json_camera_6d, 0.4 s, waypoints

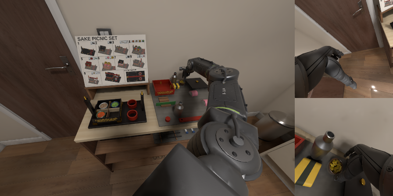R 306 -163 833, 0 74 68, 13 -67 73, 41, tips 13 2 104, 12 76 105, 5 36 62, -8 34 55, -18 33 49. L -506 147 87, 0 74 68, 67 50 -54, 81, tips 13 10 103, 18 -89 104, 3 -90 105, -11 -90 102, -24 -88 86. Base. Head -42 43. Camera 1331, 0 -73 -68
{"right": {"position": [0.306, -0.163, 0.833], "rotation": [-0.992, -0.091, 0.092, 0.129, -0.669, 0.732], "gripper": 0.041, "thumb": [0.013, 0.002, 0.104], "index": [0.012, 0.076, 0.105], "middle": [0.005, 0.036, 0.062], "ring": [-0.008, 0.034, 0.055], "little": [-0.018, 0.033, 0.049]}, "left": {"position": [-0.506, 0.147, 0.087], "rotation": [0.738, -0.457, 0.496, 0.674, 0.500, -0.543], "gripper": 0.081, "thumb": [0.013, 0.010, 0.103], "index": [0.018, -0.089, 0.104], "middle": [0.003, -0.090, 0.105], "ring": [-0.011, -0.090, 0.102], "little": [-0.024, -0.088, 0.086]}, "base": [0.000, 0.000, 0.000], "head": [-0.739, 0.744]}

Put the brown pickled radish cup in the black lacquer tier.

{"right": {"position": [0.303, -0.141, 0.852], "rotation": [-0.992, -0.090, 0.094, 0.130, -0.672, 0.729], "gripper": 0.041, "thumb": [0.013, 0.002, 0.104], "index": [0.012, 0.077, 0.105], "middle": [0.005, 0.037, 0.062], "ring": [-0.008, 0.034, 0.055], "little": [-0.018, 0.033, 0.049]}, "left": {"position": [-0.506, 0.147, 0.087], "rotation": [0.738, -0.457, 0.496, 0.674, 0.500, -0.544], "gripper": 0.081, "thumb": [0.013, 0.010, 0.103], "index": [0.018, -0.089, 0.104], "middle": [0.003, -0.090, 0.105], "ring": [-0.011, -0.090, 0.102], "little": [-0.024, -0.088, 0.086]}, "base": [0.000, 0.000, 0.000], "head": [-0.738, 0.744]}
